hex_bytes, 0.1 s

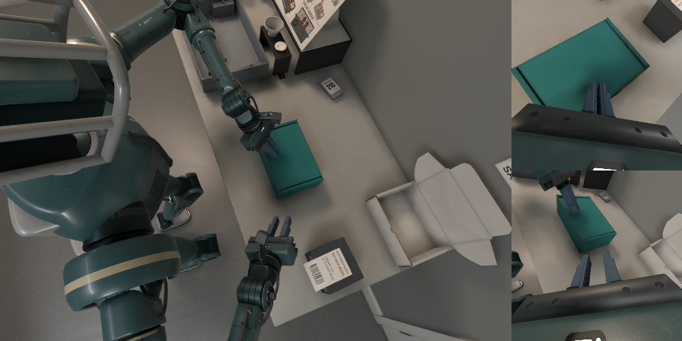R 116 727 130, 36 49 79, 85 -52 -6, 23. L 111 794 357, 58 75 -31, -48 1 -88, 3. Base. Camera 1682, 6 94 35, 100 -7 0

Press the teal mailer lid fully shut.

800800800800800800C9C800800800800800800F08800800800
